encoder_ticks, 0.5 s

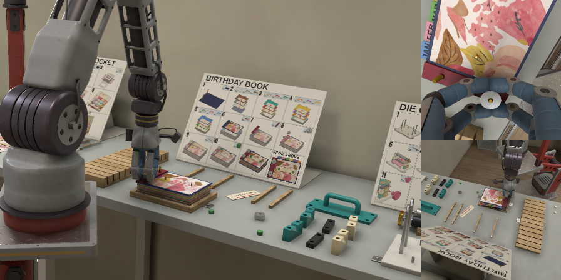R joints -55 28 134 0 18 162, 511 320 45, 0 0 -100, -28 -96 0, 0, tips 19 -5 130, 18 4 130, -18 5 130, -18 -5 129. Torso joints 403. Base. Camera 376 -1099 557, 20 94 -27, 98 -19 6
1424,2363,3569,2045,2258,3886,0,19,-5,130,18,4,130,-18,5,130,-18,-5,129,403,0,0,2048

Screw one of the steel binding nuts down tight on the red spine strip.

1425,2363,3568,2053,2258,3272,11,19,-12,131,18,14,131,-18,14,131,-18,-13,130,403,0,0,2048
